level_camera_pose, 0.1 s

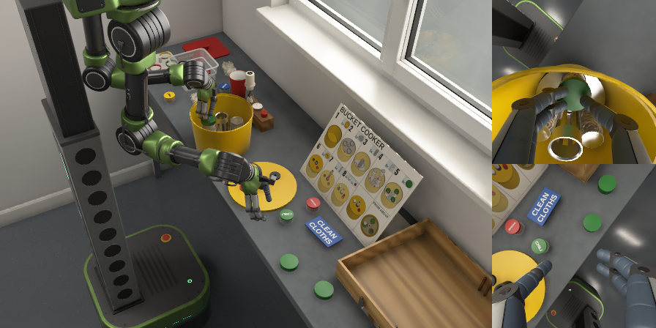R 48 1192 1092, 35 93 -12, -34 1 -94, 66, tips 0 -42 146, 12 41 147, -12 41 147. L -154 1232 1611, -1 100 -1, 47 1 88, 17, tips 0 18 146, 12 -17 147, -12 -17 147. Base. Camera 2152, 0 68 73, 100 1 0
R512798523535593488466501406066t500500500i500500500m500500500 L462808653499600499547501588017t500500500i500500500m500500500 B500500500

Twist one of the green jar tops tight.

R512798523534593488466501406066 L462808653500600500502500600017
